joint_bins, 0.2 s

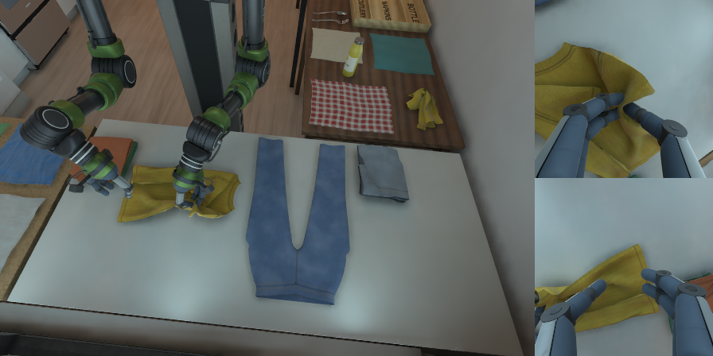R joints -5 9 106 38 -94 112, 544 -112 147, 13 0 -99, -17 -99 -3, 48, tips 0 -33 146, 12 32 147, -12 32 147. L joints -14 -6 110 14 -51 157, 531 92 93, 26 -5 -96, 82 -51 25, 0, tips 0 7 142, 12 -8 144, -12 -8 144. Torso joints 657. Base. Camera 826 329 838, -48 -2 -88, -11 99 3

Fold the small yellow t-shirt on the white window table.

128 128 128 128 128 128 97 128 128 128 128 128 128 128 128 128 125 114 138 128 140 126 1 128 128 128 128 128 128 128 128 128 128 128 128 128
